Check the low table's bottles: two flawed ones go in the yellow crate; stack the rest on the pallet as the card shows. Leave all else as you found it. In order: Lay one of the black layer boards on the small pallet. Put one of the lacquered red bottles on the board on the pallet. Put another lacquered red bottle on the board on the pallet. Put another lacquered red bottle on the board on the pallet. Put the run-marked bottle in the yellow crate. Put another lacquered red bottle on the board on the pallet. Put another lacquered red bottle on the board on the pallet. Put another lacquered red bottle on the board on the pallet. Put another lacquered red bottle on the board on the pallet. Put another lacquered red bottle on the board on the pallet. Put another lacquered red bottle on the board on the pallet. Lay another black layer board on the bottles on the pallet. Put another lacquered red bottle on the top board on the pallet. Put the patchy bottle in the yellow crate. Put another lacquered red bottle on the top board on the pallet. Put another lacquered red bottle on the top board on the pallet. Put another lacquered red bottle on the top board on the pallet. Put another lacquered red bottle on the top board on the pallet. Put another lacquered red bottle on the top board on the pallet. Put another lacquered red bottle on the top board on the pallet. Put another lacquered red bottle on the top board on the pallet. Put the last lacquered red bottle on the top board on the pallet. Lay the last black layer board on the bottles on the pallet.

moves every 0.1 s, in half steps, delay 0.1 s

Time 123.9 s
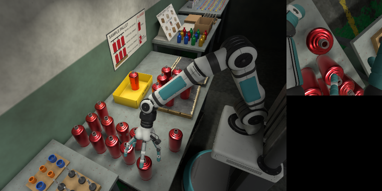C543 R484704358481586452407500537143t500421647i613463629m547564647r453565647l387464629e576585390

R506586506t500510500m494492500r506492500
R504584505t500507500m493491500r506491500
R503574502t500505500m493491500r506491500
R503558502t500505500m493491500r506491500
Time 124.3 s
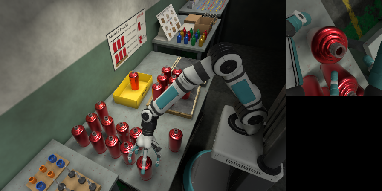C543 R484720359481586452407500537122t500429647i613463629m540555647r460556647l387464629e565591390

R502542501t500506500m493491500r506491500
R502522501t500507500m493491500r507491500
R503506499t500508500m493490500r507491500
R504500500t500508500m493490500r507491500
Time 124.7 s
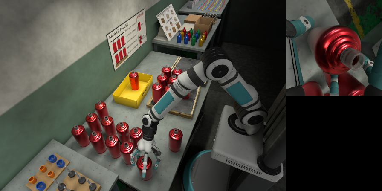C543 R484726359481586452407500537096t500439647i613463629m531543647r468544647l387464629e561594390

R502500501t500508500m493490500r507491500
R502500501t500508500m493490500r507490500
Rt500509500m501501500r506491500
R504500500t500510500r503495500
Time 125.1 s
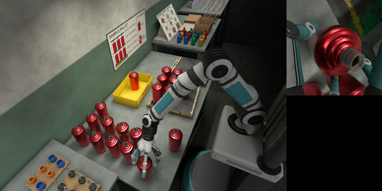C543 R484727359481586452407500537078t500447647i613463629m527537647r475535647l387464629e561594390

Rr501499500
Rt500510497i498501502m489485496r507489496l502500502
Rt500522492i495502504m483476492r514478490l505501505
R502498501t500532487i494502505m478470487r519470485l506502505
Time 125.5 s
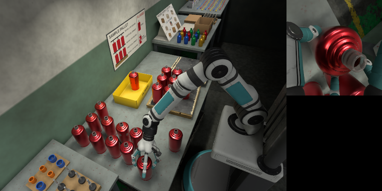C543 R484727359481586452407500537075t500451646i611464630m527537647r476534647l389464631e561594390

Rt500533487i494502505m481474488r519473486l506502505
R503494502i494502505l506502505
R505472503i494502505l506502505
R506446509i494502504l506502505
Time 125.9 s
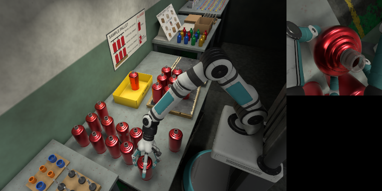C543 R484725359481586452407500537073t500451646i604466636m526536647r476533646l396466637e562593390

R514422523i494502504l505502504
R526412538i494502504l502501502
R533406549500502500500i493502504r518474486
R537408554498504499500i493502504
